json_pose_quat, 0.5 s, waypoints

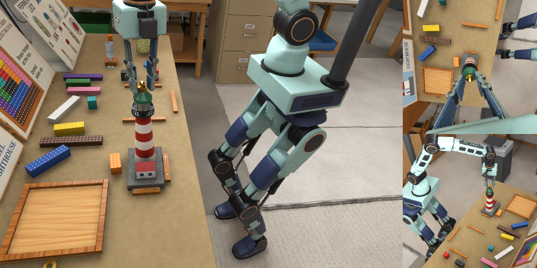R 532 135 277, 1 0 -100, -98 -20 -1, 31. Camera 643 755 644, -32 -70 -64, -94 34 9
{"arm": {"position": [0.532, 0.135, 0.277], "rotation": [0.002, -0.775, 0.632, -0.004], "gripper": 0.031}}

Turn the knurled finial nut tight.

{"arm": {"rotation": [0.003, -0.990, 0.138, -0.002]}}
